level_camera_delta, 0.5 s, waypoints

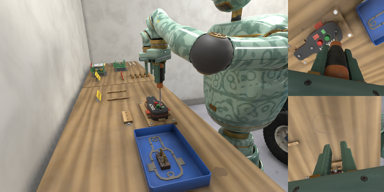R 22 227 1005, 1 100 0, 98 -1 21, 18. L 56 177 654, 0 100 0, -57 0 -82, 29. Base. Camera 375, -2 35 93, 100 5 0

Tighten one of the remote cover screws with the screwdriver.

R500500500 L502497500499388500471 B500500500
